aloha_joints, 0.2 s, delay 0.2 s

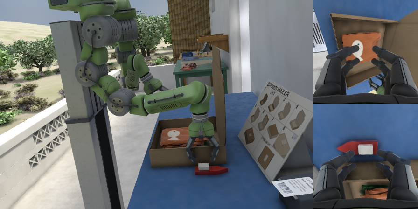R joints 12 -27 57 71 136 126 -55, 417 -267 58, 0 0 -100, -100 3 0, 52, tips 19 -34 146, 18 34 146, -18 34 146, -18 -34 146. L joints -67 -40 28 137 29 -143 -70, 262 48 186, 47 0 -88, 88 1 47, 30, tips 18 23 147, 18 -23 146, -18 -23 146, -18 23 146. Torso joints 778. Base. Camera 397 -1215 544, -14 95 -26, 99 11 -12
[-1.169, -0.700, 0.483, 2.389, 0.500, -2.494, -1.214, 0.24, 0.018, 0.023, 0.147, 0.018, -0.023, 0.146, -0.018, -0.023, 0.146, -0.018, 0.023, 0.146, 0.205, -0.475, 0.992, 1.242, 2.366, 2.199, -0.951, 0.41, 0.019, -0.034, 0.146, 0.018, 0.034, 0.146, -0.018, 0.034, 0.146, -0.018, -0.034, 0.146, 0.778, 0.000, 0.000, 0.000]

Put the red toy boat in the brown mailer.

[-1.169, -0.700, 0.482, 2.389, 0.499, -2.494, -1.214, 0.24, 0.018, 0.023, 0.147, 0.018, -0.023, 0.146, -0.018, -0.023, 0.146, -0.018, 0.023, 0.146, 0.205, -0.446, 0.916, 1.233, 2.423, 2.106, -0.895, 0.42, 0.019, -0.035, 0.146, 0.018, 0.035, 0.146, -0.018, 0.035, 0.146, -0.018, -0.035, 0.146, 0.778, 0.000, 0.000, 0.000]
